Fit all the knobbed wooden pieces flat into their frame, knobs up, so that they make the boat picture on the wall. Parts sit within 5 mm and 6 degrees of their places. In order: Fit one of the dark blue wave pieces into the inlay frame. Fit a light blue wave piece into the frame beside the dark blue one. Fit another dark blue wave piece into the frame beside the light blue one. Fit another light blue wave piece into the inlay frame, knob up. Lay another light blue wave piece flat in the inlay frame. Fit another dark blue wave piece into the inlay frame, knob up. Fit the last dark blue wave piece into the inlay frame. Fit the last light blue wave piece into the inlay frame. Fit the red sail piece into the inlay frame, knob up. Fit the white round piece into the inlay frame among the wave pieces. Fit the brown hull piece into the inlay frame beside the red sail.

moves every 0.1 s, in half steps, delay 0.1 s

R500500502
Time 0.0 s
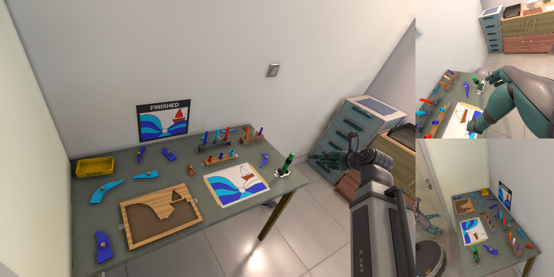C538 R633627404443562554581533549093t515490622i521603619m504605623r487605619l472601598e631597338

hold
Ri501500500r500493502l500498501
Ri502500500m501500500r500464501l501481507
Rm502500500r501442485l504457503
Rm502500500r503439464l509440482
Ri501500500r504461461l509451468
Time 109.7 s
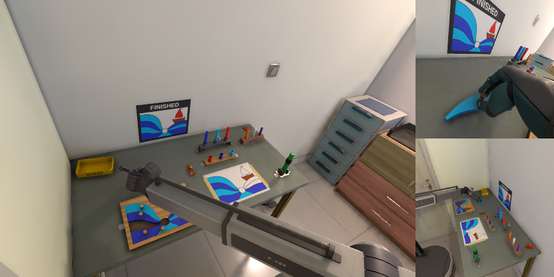C538 R453704426479591536551478583010t515535622i524559622m506560623r491531578l482532570e475661371

Rt500499500m500501500
R502502502m500501500
Ri500499500
Ri500498500
Ri500497499
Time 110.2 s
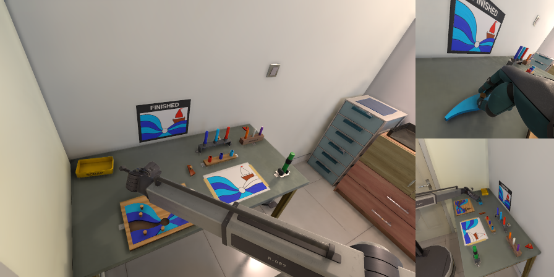C538 R454705426479591536551478583009t515535622i524559622m507560623r491531578l482532570e475661371

hold
Rt500504499i499498500m500498499r500500499
Rt501507498i499498500m500497499r500499496l501500497
Rl501499496
Rt500505498i499497499r500499496
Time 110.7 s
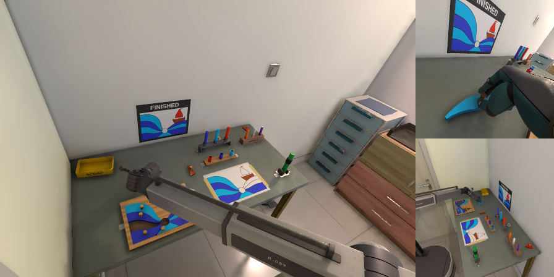C538 R454705426479591536551478583007t515537621i524559622m507559622r491531577l482532568e475661371

Rt500502499r500499496l501499496
Rr500499496
Rr500499496l501500498
Rl501499500
Ri500498500l501499500
Rr500500498
Rl501500501
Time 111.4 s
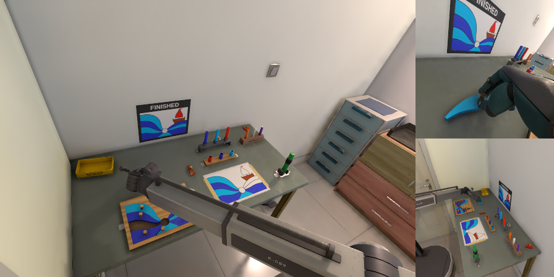C538 R454705426479591536551478583007t515536621i524558622m507558622r492529571l483530563e475661371

hold
hold
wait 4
R500488500
R500474500
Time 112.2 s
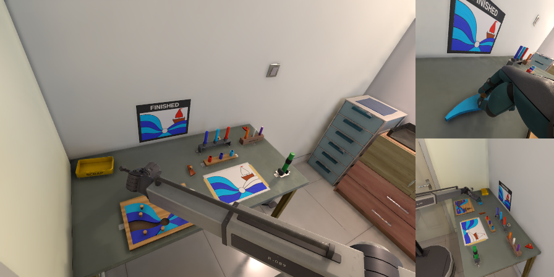C538 R454705426479591536551478583007t515536621i524558622m507558622r492529571l483530563e475661371

R502460502
R502456502
R502470502
hold
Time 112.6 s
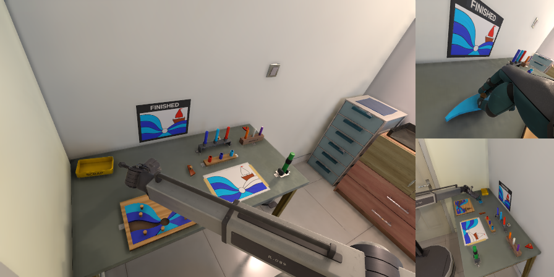C538 R454698426479591536551479583007t515536621i524558622m507558622r492529571l483530563e475655371

hold
hold
R502490502
R502482502
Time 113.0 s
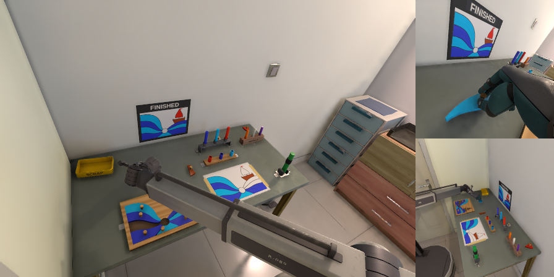C538 R453696426479591536551478583007t515536621i524558622m507558622r492529571l483530563e475653371

R502480502
R502482500
R502488500
R500494502
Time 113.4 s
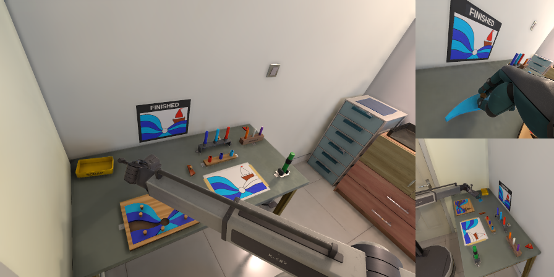C538 R454692426479591536551478583007t515536621i524558622m507558622r492529571l483530563e475650371

hold
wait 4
R504498502
hold
hold
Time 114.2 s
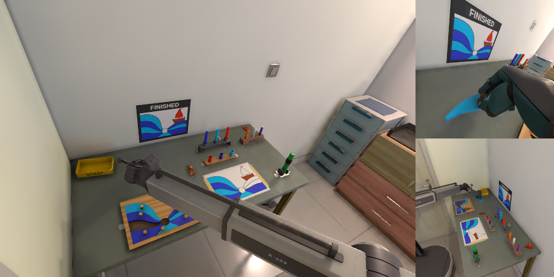C538 R453692426479591536551478583007t515536621i524558622m507558622r492529571l483530563e475650371

hold
B502498500
B508492500
B516483500
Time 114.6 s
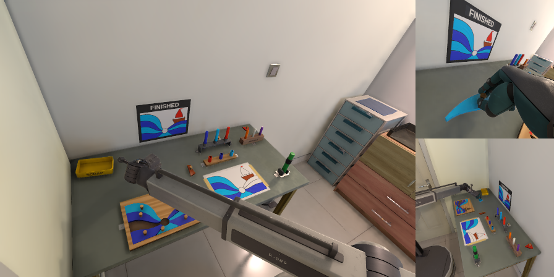C538 R454692427479591537551478583007t515536621i524558622m507558622r492529571l483530563e476650371

B525475500
B533468500
B539461500
B543456501
